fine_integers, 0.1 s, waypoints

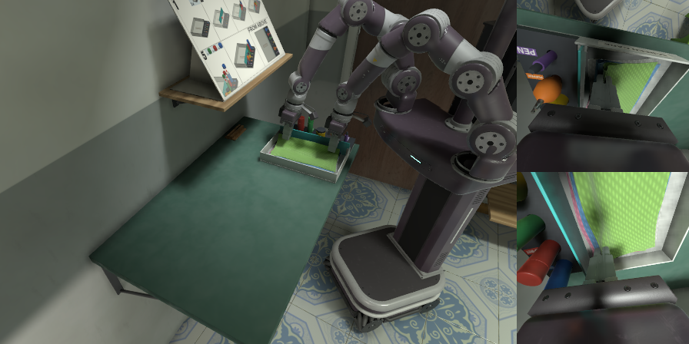R 430 -297 51, 13 -7 -99, 69 72 4, 2. L 297 -168 52, 9 -3 -100, 70 71 4, 3. Base. Camera 816 644 704, -21 -74 -64, -96 29 -1
43048,-29736,5144,11185,27738,-271,219,29743,-16798,5248,11549,28206,71,252,0,0,0

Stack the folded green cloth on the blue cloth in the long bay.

43014,-29717,5195,11188,27736,-277,2019,29743,-16737,5299,11551,28200,78,2052,-39,-19,0
